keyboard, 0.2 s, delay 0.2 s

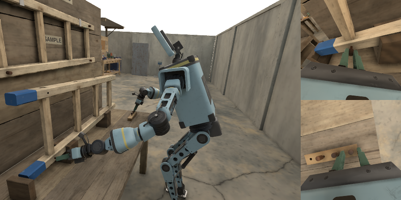R -119 562 1625, -36 93 6, 17 0 99, 38. L -411 529 725, -94 34 -2, 16 50 85, 14. Base. Camera 620, 2 27 96, 100 -6 0

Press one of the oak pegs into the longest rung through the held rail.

L> a5 w1 x14
